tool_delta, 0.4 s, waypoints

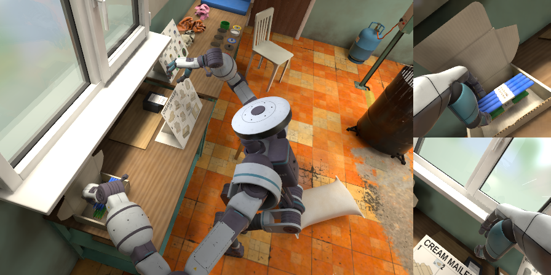R -53 933 1171, -42 91 4, -90 -42 9, 31, tips 22 32 153, 30 84 155, 6 84 155. L -349 1208 554, 1 100 0, 94 0 -34, 42, tips 21 -20 154, 30 -83 155, 5 -81 154. Base. Camera 1328, 10 77 63, 99 -13 0

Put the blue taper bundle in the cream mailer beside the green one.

R500500501500500500499t500500500m500500500 L490493549500500500485t503470494i499518495m500509497 B500500500
